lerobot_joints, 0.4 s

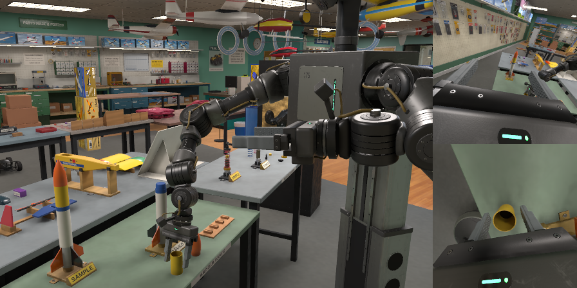R joints 67 20 -116 77 -38 -18 -76, 533 -141 42, 20 17 -97, 63 -77 -1, 64. L joints 4 52 26 135 -51 0 -100, 482 313 537, 74 -67 -7, -67 -74 -4, 110. Torso joints 869. Base. Camera 747 910 668, -31 -93 -22, -95 32 0
{"right_j1.pos": 67.1, "right_j2.pos": 19.8, "right_j3.pos": -115.8, "right_j4.pos": 77.3, "right_j5.pos": -37.7, "right_j6.pos": -18.0, "right_j7.pos": -75.7, "right_grip.pos": 58, "left_j1.pos": 4.3, "left_j2.pos": 51.9, "left_j3.pos": 25.7, "left_j4.pos": 135.1, "left_j5.pos": -51.1, "left_j6.pos": 0.5, "left_j7.pos": -100.5, "left_grip.pos": 100, "t1.pos": 869.1, "forward.pos": 0.0, "left.pos": 0.0, "turn_left.pos": 0.0}

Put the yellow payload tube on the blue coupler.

{"right_j1.pos": 67.1, "right_j2.pos": 19.7, "right_j3.pos": -115.8, "right_j4.pos": 77.2, "right_j5.pos": -37.7, "right_j6.pos": -18.0, "right_j7.pos": -75.7, "right_grip.pos": 34, "left_j1.pos": 4.3, "left_j2.pos": 51.9, "left_j3.pos": 25.7, "left_j4.pos": 135.1, "left_j5.pos": -51.1, "left_j6.pos": 0.5, "left_j7.pos": -100.5, "left_grip.pos": 100, "t1.pos": 869.1, "forward.pos": 0.0, "left.pos": 0.0, "turn_left.pos": 0.0}
